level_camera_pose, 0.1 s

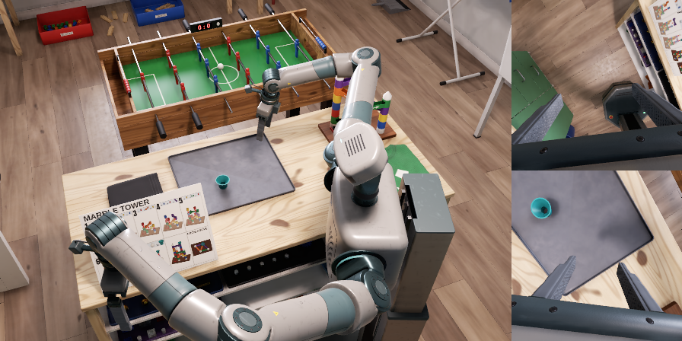R 6 1406 1586, -13 99 6, 37 -1 93, 76. L -316 1109 653, 0 100 0, 3 0 100, 128. Base. Camera 1610, -1 72 70, 100 2 0
R502851647487599506537499593076 L421777413500600500503500600128 B500500500

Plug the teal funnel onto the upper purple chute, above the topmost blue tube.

R486861635492600503537500593076
